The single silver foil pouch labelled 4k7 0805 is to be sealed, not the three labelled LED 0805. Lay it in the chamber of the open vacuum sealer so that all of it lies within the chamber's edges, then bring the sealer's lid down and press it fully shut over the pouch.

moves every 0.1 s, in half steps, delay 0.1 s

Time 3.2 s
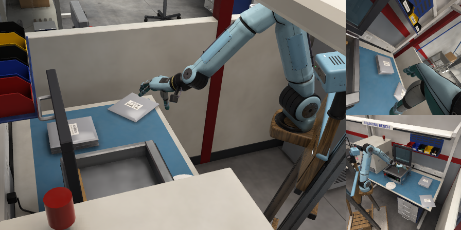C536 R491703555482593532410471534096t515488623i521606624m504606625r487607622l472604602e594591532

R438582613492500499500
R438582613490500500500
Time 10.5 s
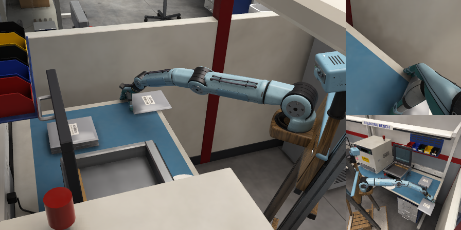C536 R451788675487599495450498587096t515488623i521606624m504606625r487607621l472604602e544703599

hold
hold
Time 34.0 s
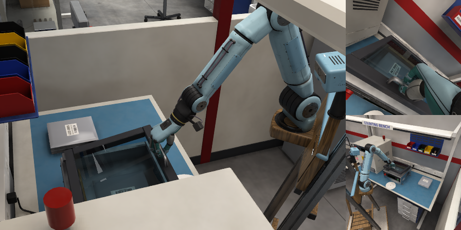C536 R503721492499600500406499465000t514544623i518552626m504551623r488547621l472561609e585597525

R507538502t500501500i500499500m500499500r500501500
R501530502t500499500i499500500m500501500l500501500
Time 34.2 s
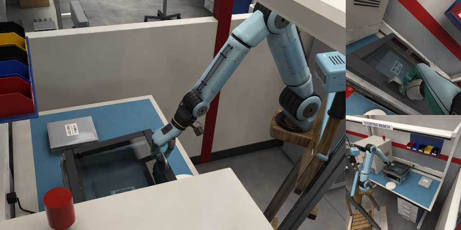C536 R504725492499600500406499465000t514544623i519553626m504551623r488547621l472561609e583598523

R500524500i499501500r500502500l500502500
R497524500i500499500m500501500r500501500l500501500
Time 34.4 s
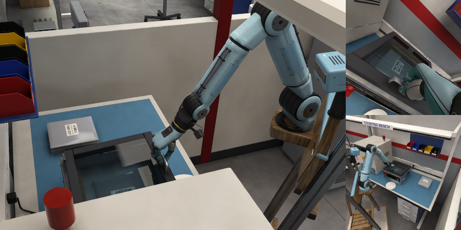C536 R504727492499600500406499465000t514542624i518554626m504551623r488548621l472561609e582598523

R499524498
R499526498t500499500i499502500m500503500r500503500l500503500
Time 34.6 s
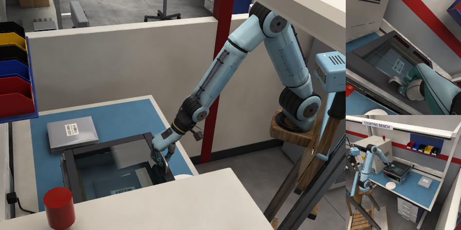C536 R503729492499600500406499465000t513542623i518554626m504552623r488549621l472563609e580600522

R502526499t500494500i499505498m500507500r500507501l500506500
R503530500t501498500i500506499m500503500r500504501l500502500
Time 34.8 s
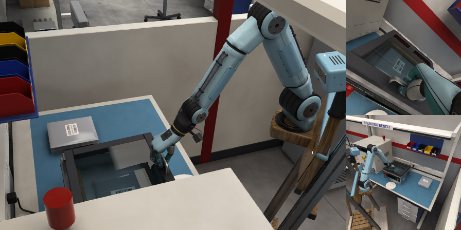C536 R503730492499600500406499465000t513541623i517553626m504553623r488550621l472564609e579601521

R503534500t502494500i500512499m500505501r500506500l500503500
R504534502t502489501i502515499m500507501r500508500l501505500
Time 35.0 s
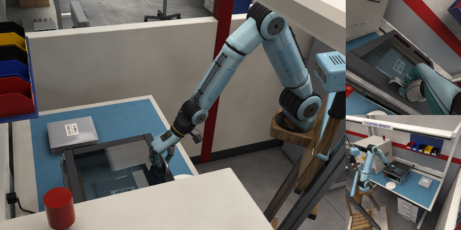C536 R503731492499600499406499465001t513539623i517554625m504557623r488554622l472567609e579601521

R502518499t501486501i502512500m500511502r500514500l501509500
Rt502484502i503507501m500509501
